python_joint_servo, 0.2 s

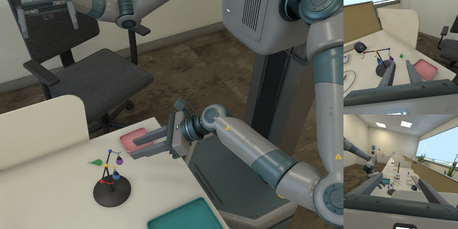R joints 39 31 -4 88 -66 85 -55, 648 -206 1089, 11 99 -7, 99 -11 1, 128. L joints 43 53 -82 135 -3 -54 -113, 538 117 833, 73 -45 -52, -53 -85 0, 39. Torso joints 690. Camera 724 725 1582, -32 -64 -70, -89 45 -1
right.servo_j([0.673, 0.545, -0.069, 1.543, -1.145, 1.478, -0.956])
right.gripper.move(0.128)
left.servo_j([0.756, 0.921, -1.438, 2.351, -0.058, -0.948, -1.964])
left.gripper.move(0.039)
torso.move(0.690)

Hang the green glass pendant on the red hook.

right.servo_j([0.673, 0.545, -0.069, 1.542, -1.145, 1.478, -0.956])
left.servo_j([1.010, 0.748, -1.487, 2.327, 0.429, -1.234, -2.087])
left.gripper.move(0.042)
